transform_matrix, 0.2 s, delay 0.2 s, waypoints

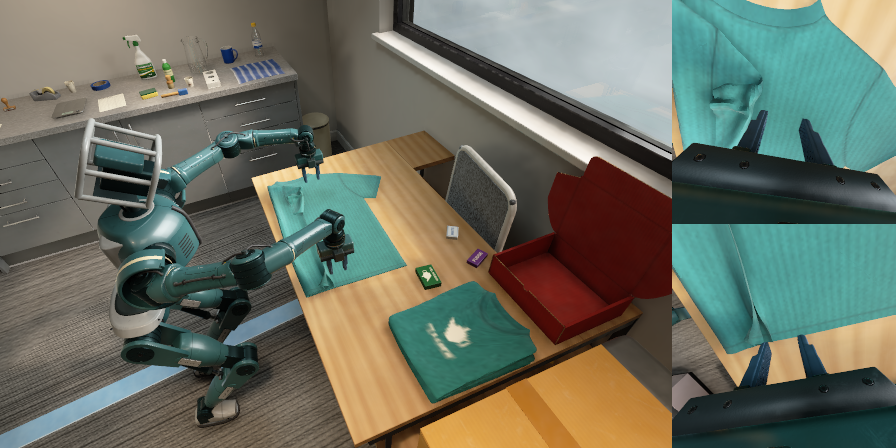R 574 -202 854, 0 -1 -100, 100 0 0, 38. L 625 322 862, 0 0 -100, 100 1 0, 45. Base. Camera 383 -1029 1820, 18 72 -67, 95 -30 -8
right matrix: 0.002 1.000 0.005 0.574 1.000 -0.002 -0.006 -0.202 -0.006 0.005 -1.000 0.854; gripper: 0.038
left matrix: -0.012 1.000 0.000 0.625 1.000 0.012 0.000 0.322 0.000 0.000 -1.000 0.862; gripper: 0.045
base: 0.000 0.000 0.000

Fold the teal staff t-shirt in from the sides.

right matrix: 0.002 1.000 0.003 0.573 1.000 -0.002 -0.006 -0.202 -0.006 0.003 -1.000 0.855
left matrix: -0.012 1.000 0.000 0.625 1.000 0.012 0.000 0.323 0.000 0.000 -1.000 0.861
base: 0.008 0.001 0.000
